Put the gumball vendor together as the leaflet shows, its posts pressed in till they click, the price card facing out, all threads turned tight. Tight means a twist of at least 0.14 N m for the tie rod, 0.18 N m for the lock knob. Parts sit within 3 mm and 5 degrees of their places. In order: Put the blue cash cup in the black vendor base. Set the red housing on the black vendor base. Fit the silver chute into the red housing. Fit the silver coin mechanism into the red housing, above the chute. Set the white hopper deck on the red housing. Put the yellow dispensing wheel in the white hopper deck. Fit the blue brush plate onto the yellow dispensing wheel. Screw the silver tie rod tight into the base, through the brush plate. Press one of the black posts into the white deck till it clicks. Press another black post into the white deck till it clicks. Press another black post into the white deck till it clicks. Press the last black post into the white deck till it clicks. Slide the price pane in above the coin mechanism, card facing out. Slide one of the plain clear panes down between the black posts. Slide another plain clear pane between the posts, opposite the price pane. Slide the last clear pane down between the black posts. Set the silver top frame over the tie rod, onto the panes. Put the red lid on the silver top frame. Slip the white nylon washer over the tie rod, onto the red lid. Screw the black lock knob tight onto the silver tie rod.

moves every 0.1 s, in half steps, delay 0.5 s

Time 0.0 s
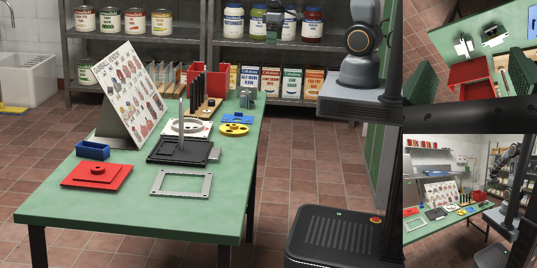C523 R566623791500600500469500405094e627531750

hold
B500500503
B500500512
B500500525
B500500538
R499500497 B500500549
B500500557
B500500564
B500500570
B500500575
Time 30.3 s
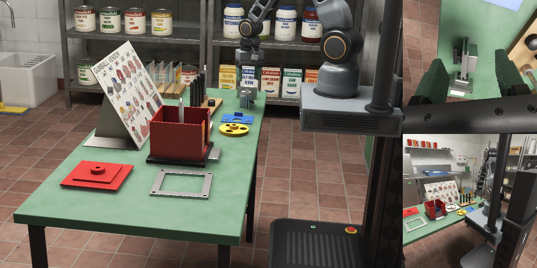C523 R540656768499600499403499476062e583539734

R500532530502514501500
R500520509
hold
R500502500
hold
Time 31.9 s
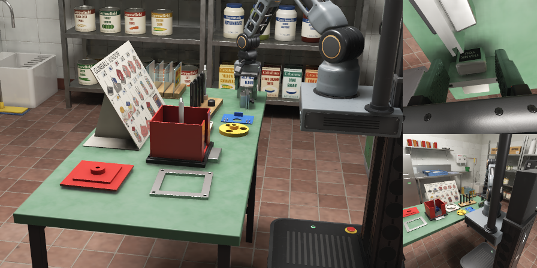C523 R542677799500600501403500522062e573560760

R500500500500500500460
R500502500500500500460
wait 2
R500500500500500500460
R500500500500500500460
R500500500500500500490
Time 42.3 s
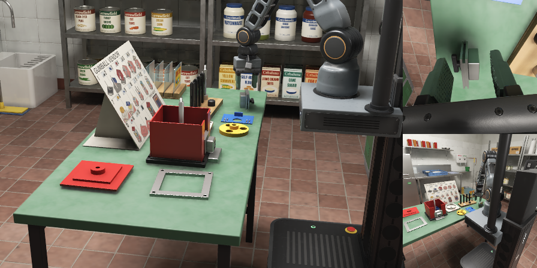C523 R539663770500600500401500488051e577544740

hold
R500504500
R500520500
R498538499
R497544501
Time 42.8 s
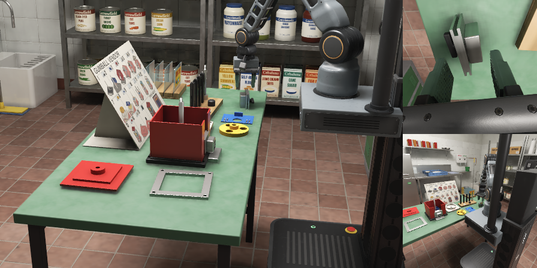C523 R539667782500600500400500500051e575549747

R500540500
R502524501
R500508500
hold
R501500498500500500460
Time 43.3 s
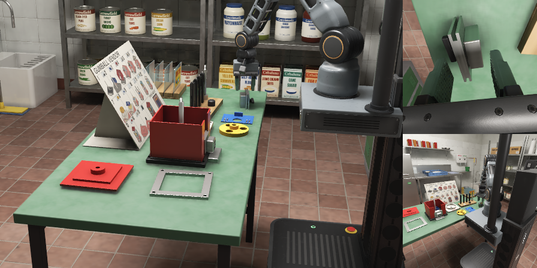C523 R539671782500600500400500500051e573551749

R500500500500500500460
R500502500500500500460
hold
R500500500500500500460
R500500500500500500463
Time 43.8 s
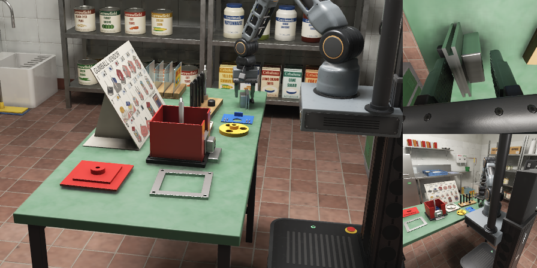C523 R539677782500600500400500500051e570555751

hold
hold
hold
hold
R500478500
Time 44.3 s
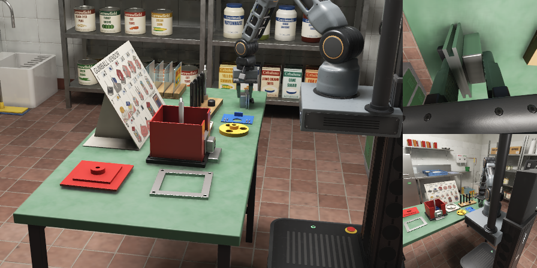C523 R539677782500600500400500500034e570555752

R500454500
R499424493
R500404479
R496412445500502500500
R493436409500504500500
R491460388500504500500
R491474379498504499500
R490480378498504499500
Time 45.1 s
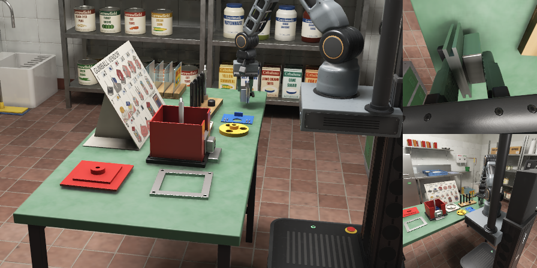C523 R539668781500600500400500500034e574549747

R488480377498506499500
R483480377
R478482378499504502500
R473482380499506502500
R468480380
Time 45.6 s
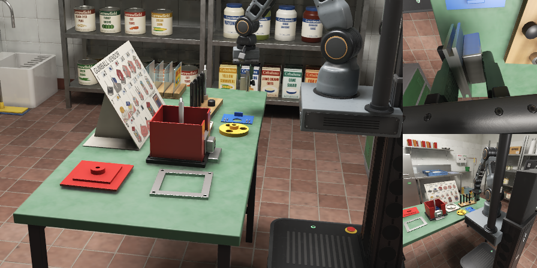C523 R536651754500600500400500503034e585536726

R463480381498504499500
R457482383498504499500
R451482386497504501500
R448482387499504502500
R444482387500506500500
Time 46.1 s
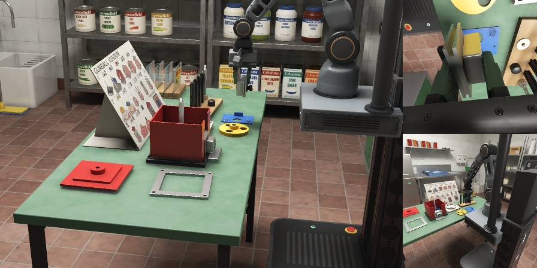C523 R529646720499600501400499508034e587534714

R440482389
R439482391497504501500
R441484392499504502500
R443488396499504502500
R449496406
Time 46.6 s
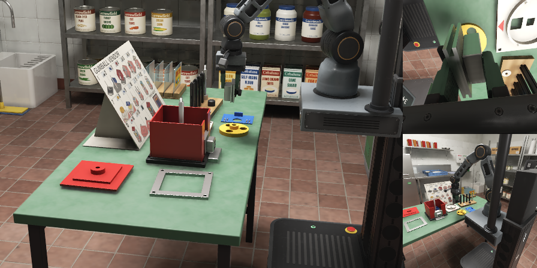C523 R518641693500600500401500511034e581537706

R467514440500502500500
R486530476500502500500
R496524495
hold
hold
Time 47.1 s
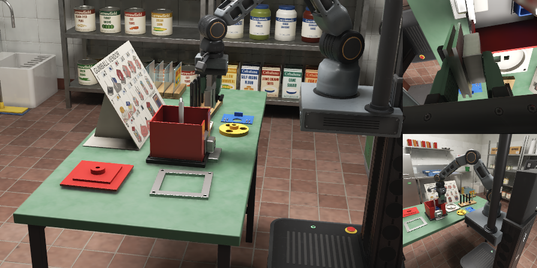C523 R500637661499600500401499515034e567548691

hold
R499502502
R500506500
R498508499
R498510499
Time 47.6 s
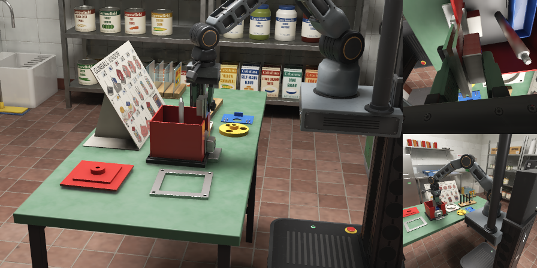C523 R497641655500600500401500516034e564552688

R500510500
R502508501
R500504500
hold
hold
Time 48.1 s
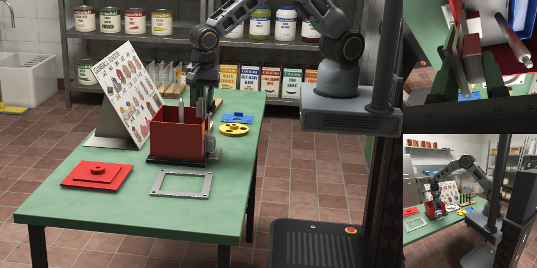C523 R497643655500600500401500516034e564552688

hold
R500518500
R500538500
R500552500
R500554500
R500544500
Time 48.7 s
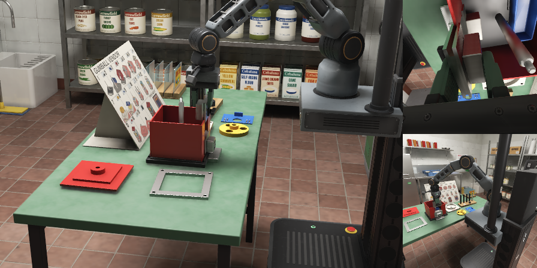C523 R497645655500600500401500516034e563553688

R500526500
R500508500
hold
hold
R502502501500500500510
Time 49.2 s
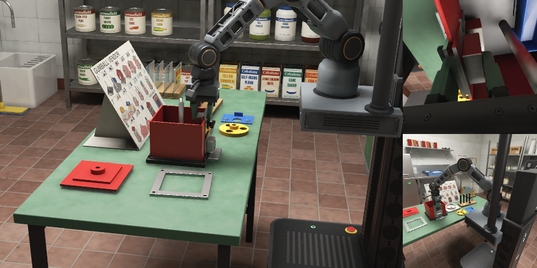C523 R496657655500600500401500516034e559559686

hold
hold
hold
hold
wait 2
R500478500
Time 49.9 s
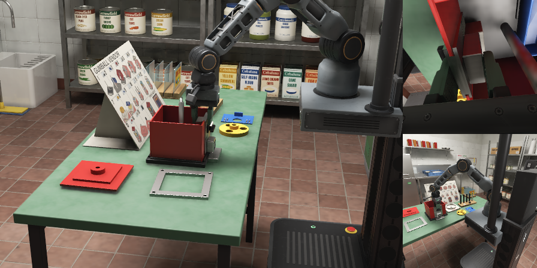C523 R497659656500600500401500516044e558559685

R500454504500502500482
R501434528500506500500
R503432557500512500500
R505460590500520500500
R503498616500526500500
R489518624501528498500
R472522622501528498500
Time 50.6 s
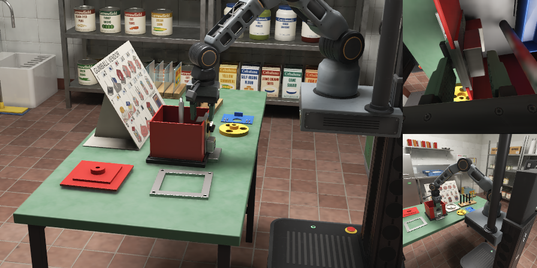C523 R497652657499600500402499517044e561554688

R452524613502528501500
R431524604502526501500
R421530594500526500500
R418542583500524500500
R433566564502518501500
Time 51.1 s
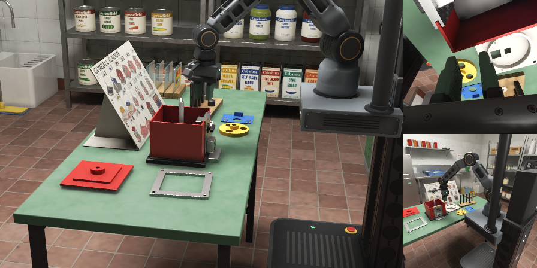C523 R496647685500600499408500538026e563549702

R452586542502512501500
R474576522
R489554508
R497528501
hold
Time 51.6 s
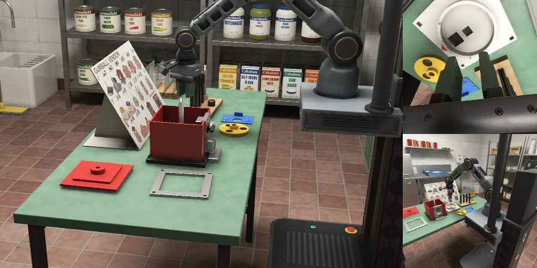C523 R480655709500600499418500558026e551559711

hold
hold
R500520500
R500542500
R500550500
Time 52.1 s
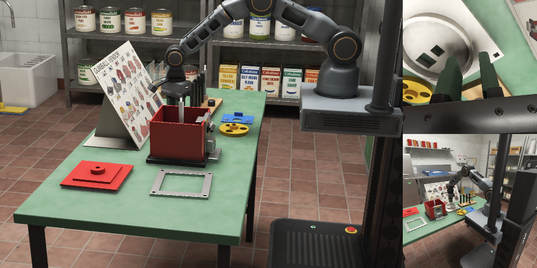C523 R474671716500600500422500562026e543573714

R500542500
R500524500500502500500
hold
R500500500
R500500500500500500474
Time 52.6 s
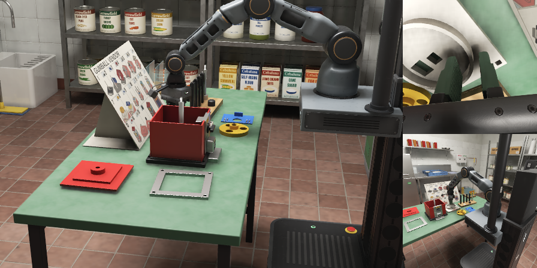C523 R473677716500600500422500562026e541575713

hold
R500502500
hold
hold
hold
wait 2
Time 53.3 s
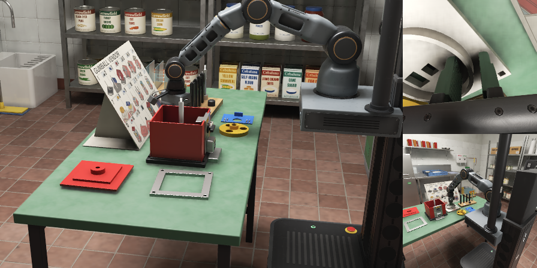C523 R473682716500600500422500563026e540579713

hold
hold
R500480500
R500458500
R500428500
R500406500
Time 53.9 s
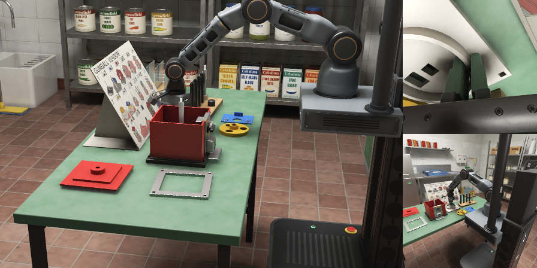C523 R473682716500600500422500563008e539579713

R499390497
R500388491
R499390472
R498398453
R497412430
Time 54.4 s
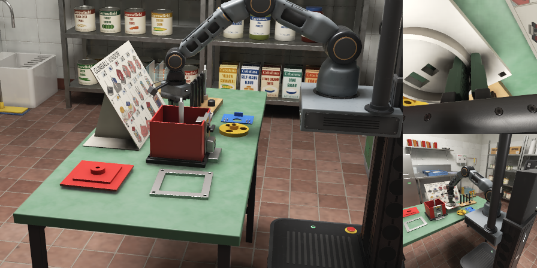C523 R473671716499600500422499563008e542574713

R494426415
R494442403
R493452396
R494458391
R494466394500502500500
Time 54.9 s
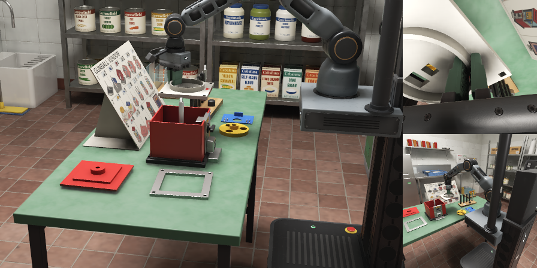C523 R473642708499600500422499563008e551560711

R496496409
R497528427
R497542460
R500536488
R502520501
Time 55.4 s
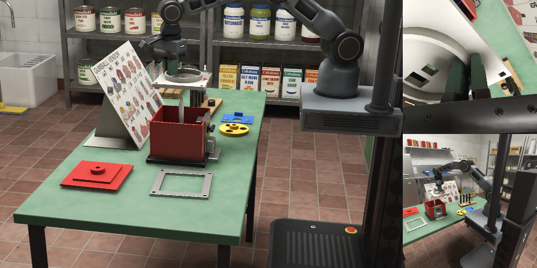C523 R470626677500600501423499563008e551562697

hold
hold
R499498502498500499500
hold
hold
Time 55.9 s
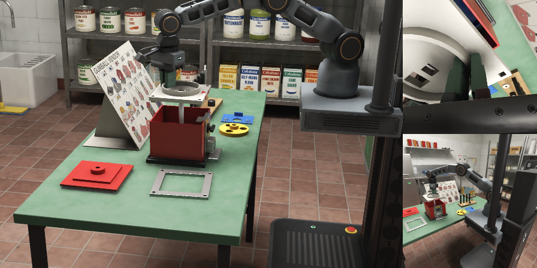C523 R470634667500600501423499564008e549568691

hold
R502504501
R502508501
R500510500
R499510502
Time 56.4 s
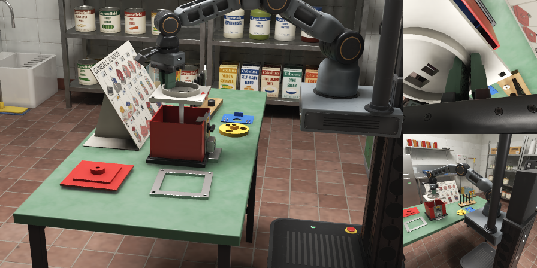C523 R469634667500600500423500564008e549568692

R501510503
R502510501
R500510500
R500510500
R502510501
R502508501
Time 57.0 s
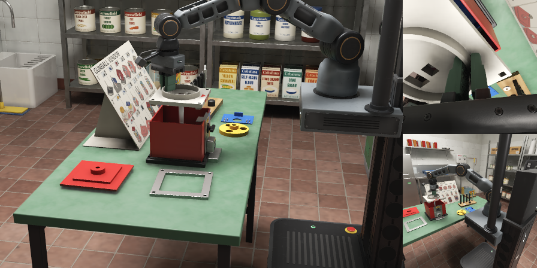C523 R469637667500600500423500564008e548568692

hold
hold
hold
R500516500
R500532500
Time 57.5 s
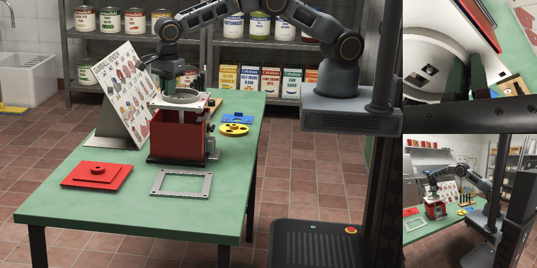C523 R470640667500600500423500564008e548569692

R500538500
R500530500
R500524500
R500516500
R499510502
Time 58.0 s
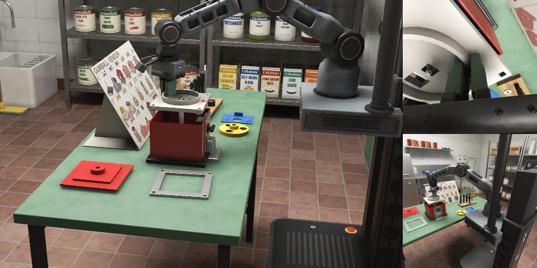C523 R470643667500600500423500564008e547571691

hold
hold
R500498500
hold
hold
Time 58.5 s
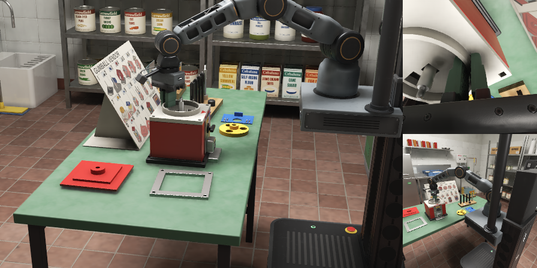C523 R470650667500600500423500563008e546573691

hold
R499502502500500500512
hold
hold
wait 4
R500482500
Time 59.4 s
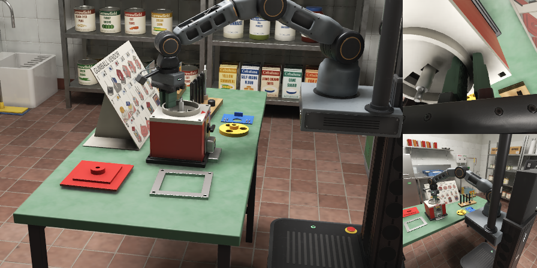C523 R469650667500600500423500563017e546573691

R504460502500500500530
R516440513500498500500
R535436528
R560466549500496500500
R581506565500494500500
R587530571500494500500
